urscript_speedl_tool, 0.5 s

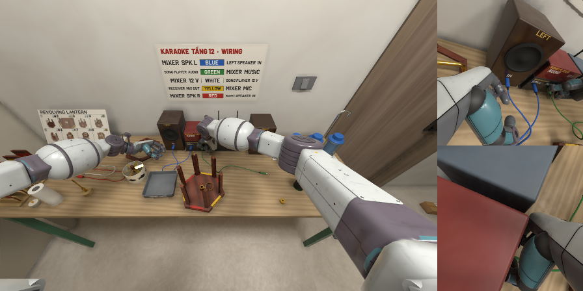R -109 701 671, -63 75 21, 77 64 0, 0, tips 22 43 133, 28 68 137, 9 56 78. L -329 654 579, 82 54 -21, -1 -35 -94, 15, tips 24 -33 133, 26 -83 135, 9 -55 93. Base. Head 0 45. Camera 744, 0 71 71, 100 0 0

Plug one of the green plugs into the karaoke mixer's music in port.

speedl(in_tool([-0.002, -0.001, 0.000, 0.00, 0.01, 0.00]), a=5) # right
rq_move(255) # right
set_thumb([-0.003, -0.013, 0.005]) # right
set_index([-0.004, 0.012, 0.007]) # right
set_middle([0.000, 0.000, 0.000]) # right
speedl(in_tool([0.000, 0.000, 0.000, 0.00, 0.00, 0.00]), a=5) # left
rq_move(223) # left
set_thumb([0.000, 0.000, 0.000]) # left
set_index([0.000, 0.000, 0.000]) # left
set_middle([0.000, 0.000, 0.000]) # left
set_base([0.000, 0.000, 0.000])
set_head([0.00, 0.00])
